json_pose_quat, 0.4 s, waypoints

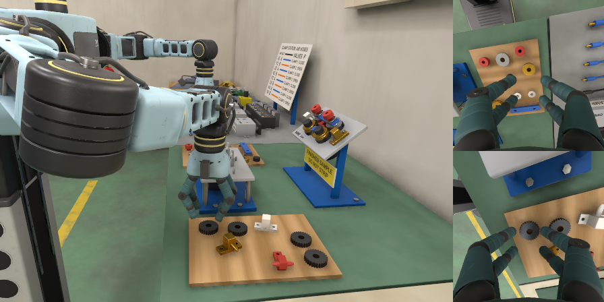R 368 -204 59, -1 0 -100, 96 -28 -1, 36, tips 18 -26 131, 19 26 131, -19 26 131, -19 -26 131. L 406 312 137, 0 0 -100, 16 99 0, 36, tips 19 26 131, 19 -26 131, -19 -26 131, -19 26 131. Base. Camera 308 -759 392, 16 93 -34, 99 -16 3
{"right": {"position": [0.368, -0.204, 0.059], "rotation": [0.003, -0.800, -0.600, 0.006], "gripper": 0.036, "thumb": [0.018, -0.026, 0.131], "index": [0.019, 0.026, 0.131], "middle": [-0.019, 0.026, 0.131], "ring": [-0.019, -0.026, 0.131]}, "left": {"position": [0.406, 0.312, 0.137], "rotation": [0.000, -0.082, -0.997, 0.002], "gripper": 0.036, "thumb": [0.019, 0.026, 0.131], "index": [0.019, -0.026, 0.131], "middle": [-0.019, -0.026, 0.131], "ring": [-0.019, 0.026, 0.131]}, "base": [0.000, 0.000, 0.000]}

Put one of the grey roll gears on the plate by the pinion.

{"right": {"position": [0.370, -0.204, 0.027], "rotation": [0.002, -0.798, -0.603, -0.001]}, "left": {"thumb": [0.019, 0.025, 0.131]}}
